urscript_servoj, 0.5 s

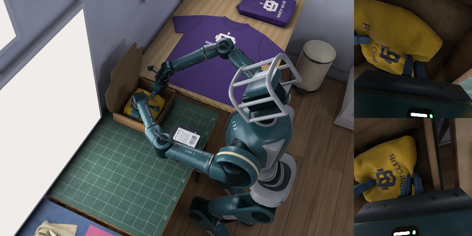R joints 98 29 -124 72 -73 43 37, 621 -175 27, 30 20 -93, 4 -98 -20, 8. L joints 79 2 -87 46 83 -66 -132, 622 -30 27, 20 -26 -95, -4 96 -27, 7. Torso joints 265. Base. Camera -8 1007 1579, 23 -57 -79, -89 -44 6
servoj([1.7170, 0.5002, -2.1682, 1.2482, -1.2809, 0.7575, 0.6469]) # right
rq_move(237) # right
servoj([1.3744, 0.0307, -1.5108, 0.8029, 1.4464, -1.1450, -2.3125]) # left
rq_move(240) # left
set_torso([0.265])
set_base([0.000, 0.000, 0.0000])

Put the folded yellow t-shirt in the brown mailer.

servoj([1.7032, 0.4803, -2.1490, 1.1931, -1.2602, 0.7795, 0.6111]) # right
servoj([1.3812, -0.0055, -1.4980, 0.7184, 1.4581, -1.1542, -2.3650]) # left
